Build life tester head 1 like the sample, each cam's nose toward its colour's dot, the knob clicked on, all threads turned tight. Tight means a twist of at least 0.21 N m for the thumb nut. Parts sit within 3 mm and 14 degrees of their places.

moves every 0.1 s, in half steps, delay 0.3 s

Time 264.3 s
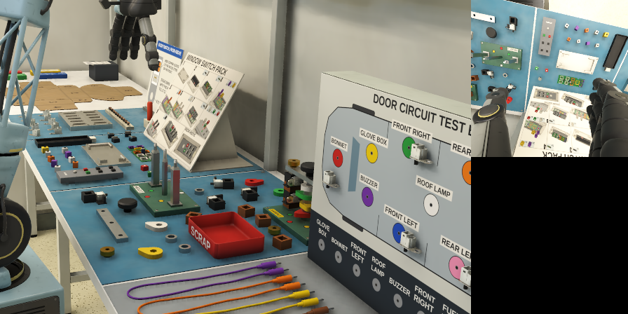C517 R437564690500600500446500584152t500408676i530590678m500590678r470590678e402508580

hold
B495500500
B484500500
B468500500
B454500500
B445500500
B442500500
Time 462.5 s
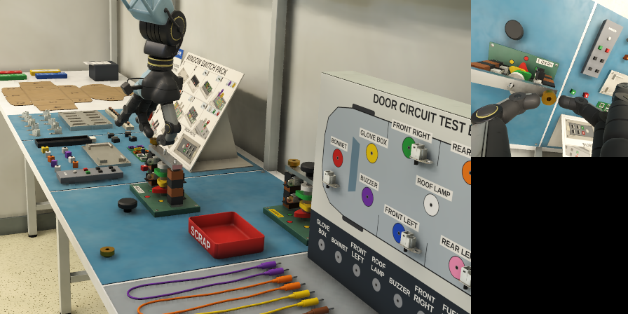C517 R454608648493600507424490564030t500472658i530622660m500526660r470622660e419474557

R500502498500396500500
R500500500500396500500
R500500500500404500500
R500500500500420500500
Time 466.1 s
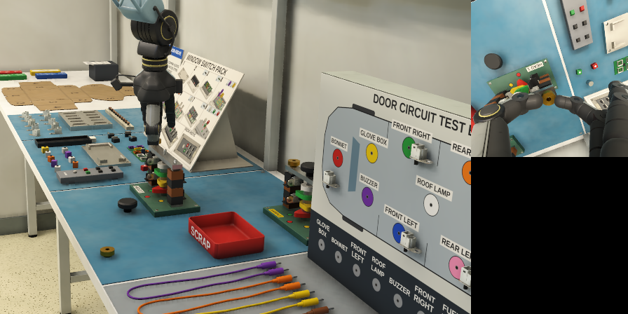C517 R454608648501599510514490598018t500477658i530610669m500518660r470613667e403467565

R504502500500584498500i500495503r500493504
R502502498500584498500t500512494i500494503m500481490r500493504
R502502498500584500500i500496502m500481489r500493504
R504502498498584500500i500496502r500493504
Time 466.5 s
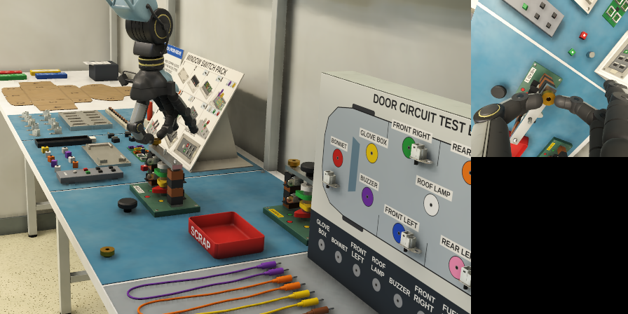C517 R454608648506600508563490577018t500476658i530606671m500518660r470609669e398466570

R502502498498584500500i500496502r500493503
R502502498498586498500e481506529
R502502498500588498500i500497501r500496502
R502502498500588500500i500497501r500497501
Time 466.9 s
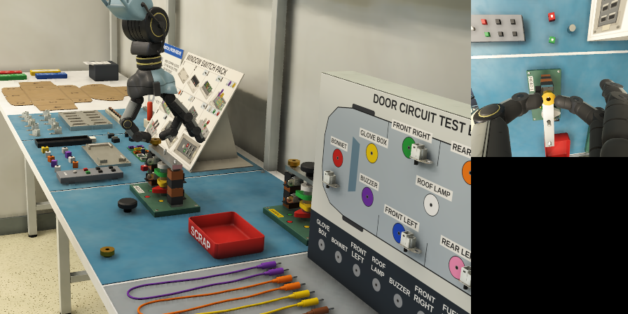C517 R454608648510600502598490520018t500476658i530600674m500518660r470600674e390466578

R502502498500592500500
R502502498498594500500
R502502498498596498500
R502502498498598498500
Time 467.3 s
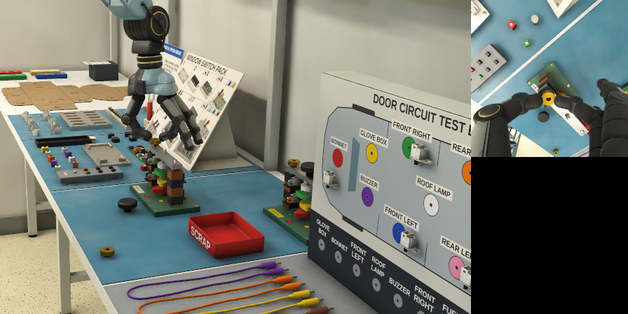C517 R455608648509600496589491456018t500476658i530596676m500518660r470595676e386468584

R500502498500600500500
R500502498500602500500
R500502498498604500500
R500502498498604500500
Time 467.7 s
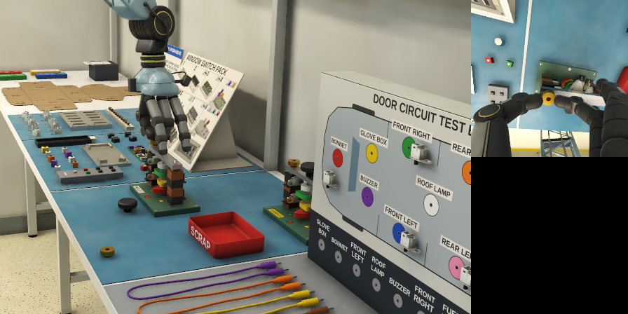C517 R454608647504600491539490408018t500476658i530595676m500518660r470594676e383470591

R500502500498598500500
R500502500498584500500
R500502500500558500500
R500502500500528500500
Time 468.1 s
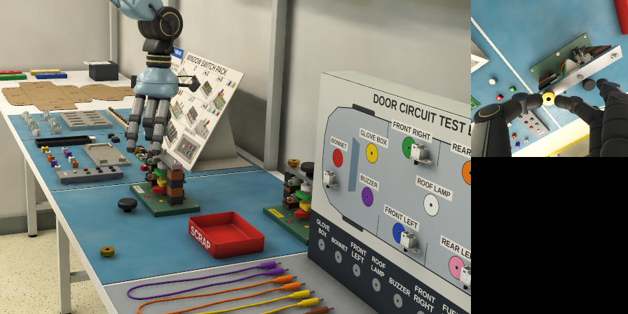C517 R454608647496600491467490406018t500477658i530595676m500518661r470594676e380473597

hold
hold
Rt500510495i500499500m500484491
R500502500500494500500t500504498m500493497
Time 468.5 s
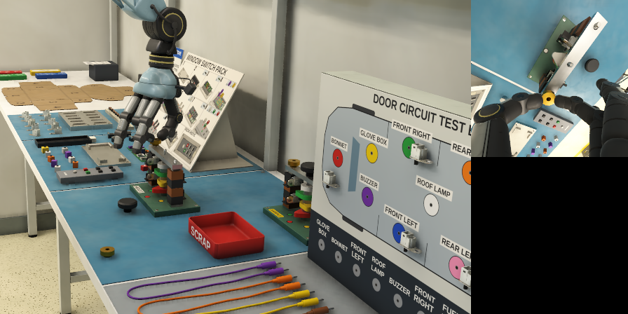C517 R454608647494600492443490419018t500477658i530595676m500518661r470594676e379474599

R500502500500480500500t500499500i500501500m500500501
R500502500500462500500i500501500m500501500
R502502498500434500500t500498500
R502502498500410500500m500502500
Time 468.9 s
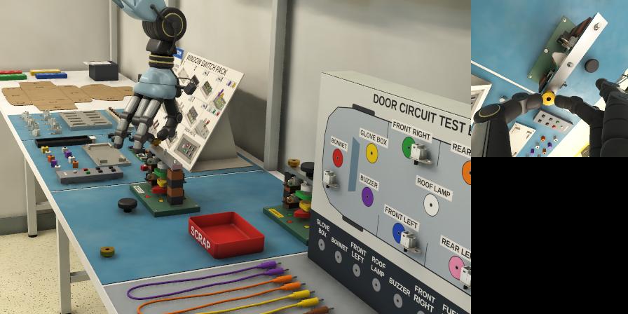C517 R454608647495600492447490416018t500477658i530595676m500518661r470594676e379474599

R502502498500398502500t500496500i500502499m500504500r500502499
R498502500500396502500t500496500m500505500
R498500500500396500500t500496500m500503500
R500498500500398500500t500498500i500504498m500502500r500505498
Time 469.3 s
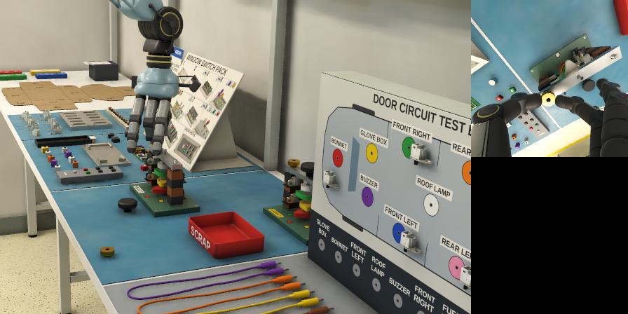C517 R455608647500599490503490401023t500474658i530596676m500520661r470595676e382472595

R500498500500400500500t500501500i500515491r500514493
R502500500502404500500t500502500i500517490r500517491
R500500500502406500500t500503500i500516490r500516490
R500500500500410500500i500513490m500500499r500516489
